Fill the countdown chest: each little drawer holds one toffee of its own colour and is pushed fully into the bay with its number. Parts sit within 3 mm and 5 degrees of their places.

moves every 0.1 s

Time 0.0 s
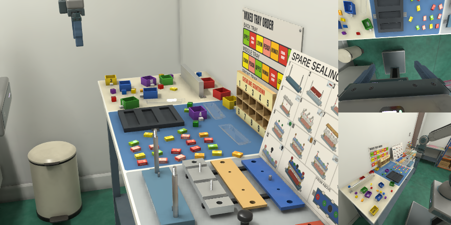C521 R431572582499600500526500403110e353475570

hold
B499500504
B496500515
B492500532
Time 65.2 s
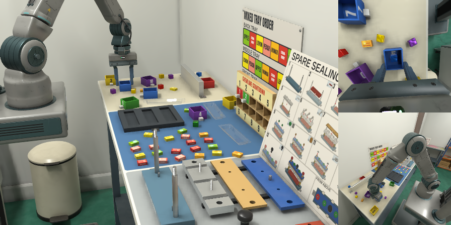C521 R450640689501600493402500483048e418512650

R500500500500500500497
hold
R500500499500500500490
hold
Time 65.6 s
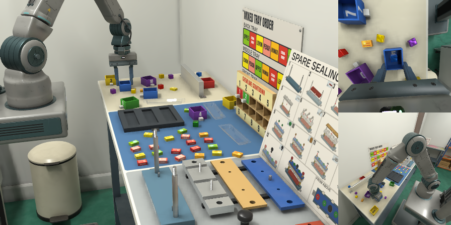C521 R450640689501600493402500482045e418512650

hold
R500500500
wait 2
R500490500
R501479499
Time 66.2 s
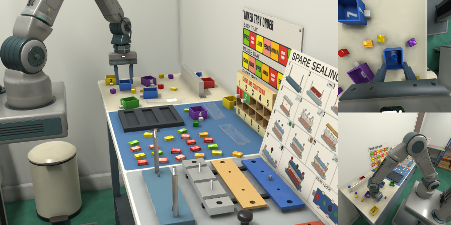C521 R451638689501600493402500482045e417511649

R505473493500498500500
R511474483500494500500
R521477469500489500500
R529481456500485500500
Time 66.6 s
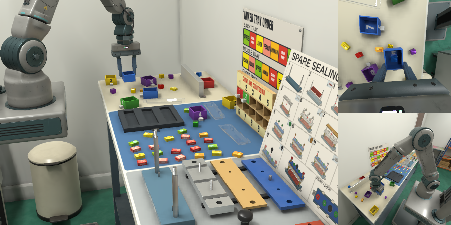C521 R457628680502600494404500472045e416505640

R534488449500483500500
R536494447499482500500
R535497448499482500500
R534497449500482500500e515497471
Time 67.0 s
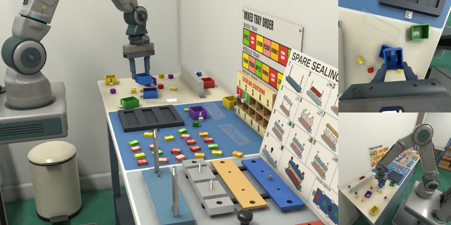C521 R472625659503600494414500448045e421502628

R534498449500482500500e516499471
R535498448499482500500e515500472
R536498447499482499500
R536498446500481499500
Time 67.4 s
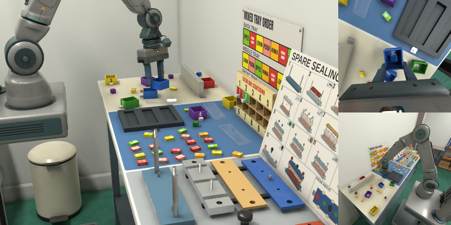C521 R487624638505600495431500428045e427502616

R537498444500481500500
R538498444499480500500
R538497443499480500500
R538497443500480500500
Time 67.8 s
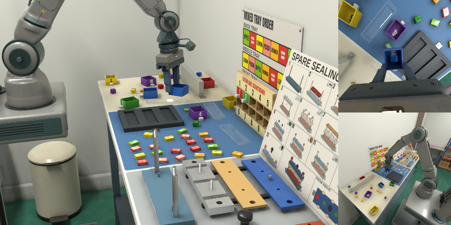C521 R503623615506600497454500411045e435505604

R538497443500480500500
R538498443500480499500
R537498444499481499500
R536498446499481499500
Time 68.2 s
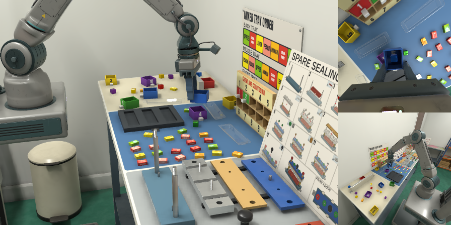C521 R519622592507600498480500402045e443511590

R534499451500482500500
R531499455500484500500
R527498459500486500500e513521471
R524498463500487499500
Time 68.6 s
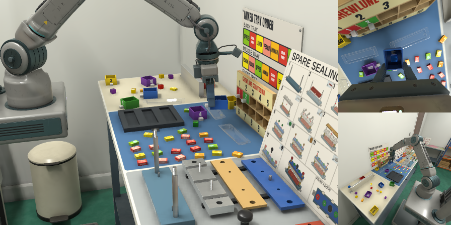C521 R531621574507600500502500400045e450520578

R522499466500489499500
R521499470499490500500
R519499473499490500500
R518499475500491499500
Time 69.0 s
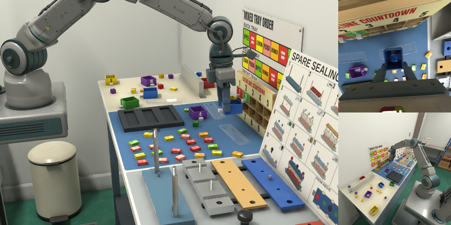C521 R540621562507600501517500402045e455528570

R517501479500493499500
R518502484500494500500
R517503492500496500500
R515503497500497500500
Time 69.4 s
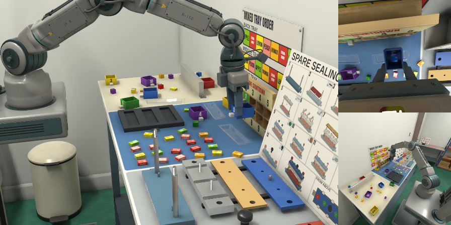C521 R547622556507600502524500403045e459537567

R511503500
R508503501
hold
R501500500
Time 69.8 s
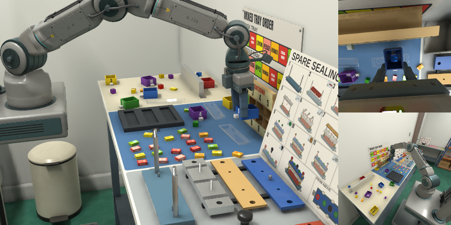C521 R550623557507600502526500403045e462541567

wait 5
R500500500
hold
hold
R503500493
R506500486
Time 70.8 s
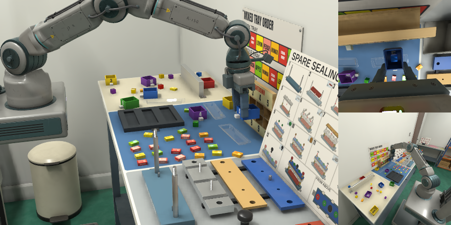C521 R551623555507600502525500403045e462542567

R509500481
R510500482
R511499489
R511500496
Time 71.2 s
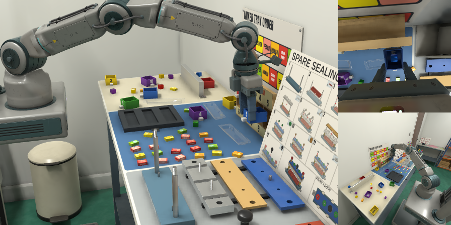C521 R555623549507600502525501403045e466550565

R508500500
R505500501
R504499501
R504500501
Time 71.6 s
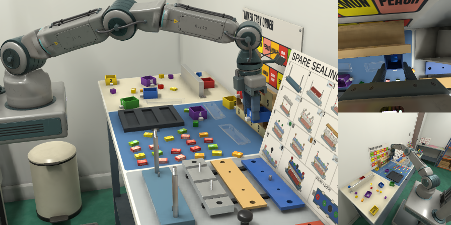C521 R557623549507600502525500403045e468554567

R505500501
R505500501
R503500501
hold
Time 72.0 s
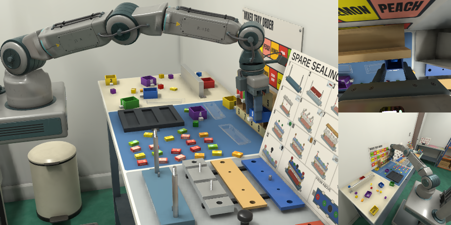C521 R559623550507600502525500403045e469557568

hold
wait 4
R506500502
R512500503
R512500503
